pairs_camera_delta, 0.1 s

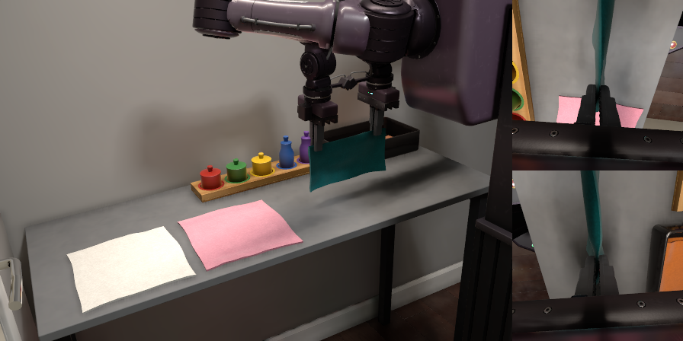R 318 -108 1349, 4 89 45, -45 -38 81, 4. L 152 -64 1277, 4 89 45, 45 39 -80, 5. Base. Camera 646, -7 -91 -41

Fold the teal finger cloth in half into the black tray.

R: position x=+23 y=-17 z=+13 rotation rx=+1.1 ry=+0.0 rz=-0.1 grip=-1 | L: position x=+23 y=-17 z=+13 rotation rx=+0.8 ry=-0.2 rz=+0.2 grip=-1 | base forward=+0 left=+0 turn_left=+0.0
